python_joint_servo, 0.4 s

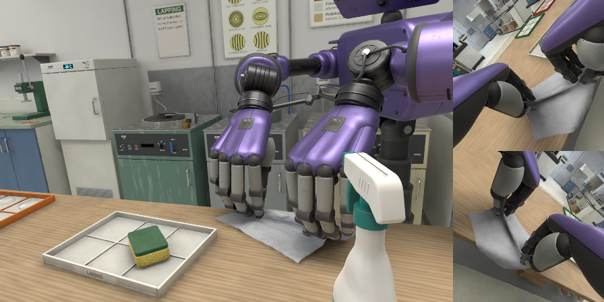R joints 95 -20 -92 60 75 -54 27, 682 445 27, 0 1 -100, 52 86 1, 3, tips 27 64 218, 37 93 220, 7 93 220, -22 94 213, -49 93 192. L joints -30 93 35 135 55 -82 83, 590 598 46, 0 0 -100, -84 -54 0, 0, tips 26 -72 218, 37 -94 220, 7 -89 219, -22 -88 213, -49 -92 191. Torso joints 400. Camera 825 1170 373, -10 -96 -26, -99 13 -7
right.servo_j([1.663, -0.349, -1.607, 1.053, 1.315, -0.934, 0.471])
right.gripper.move(0.003)
right.move_thumb(0.027, 0.064, 0.218)
right.move_index(0.037, 0.093, 0.220)
right.move_middle(0.007, 0.093, 0.220)
right.move_ring(-0.022, 0.094, 0.213)
right.move_little(-0.049, 0.093, 0.192)
left.servo_j([-0.518, 1.623, 0.607, 2.364, 0.960, -1.438, 1.450])
left.gripper.move(0.000)
left.move_thumb(0.026, -0.072, 0.218)
left.move_index(0.037, -0.094, 0.220)
left.move_middle(0.007, -0.089, 0.219)
left.move_ring(-0.022, -0.088, 0.213)
left.move_little(-0.049, -0.092, 0.191)
torso.move(0.400)

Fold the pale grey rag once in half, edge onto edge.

right.servo_j([1.658, -0.353, -1.612, 1.045, 1.316, -0.938, 0.463])
right.gripper.move(0.000)
right.move_thumb(0.026, 0.072, 0.218)
right.move_index(0.037, 0.092, 0.219)
right.move_middle(0.007, 0.088, 0.220)
right.move_ring(-0.022, 0.088, 0.213)
right.move_little(-0.048, 0.092, 0.191)
left.servo_j([-0.518, 1.624, 0.607, 2.362, 0.960, -1.438, 1.449])
left.move_thumb(0.031, -0.110, 0.201)
left.move_index(0.035, -0.072, 0.211)
left.move_middle(0.008, -0.078, 0.214)
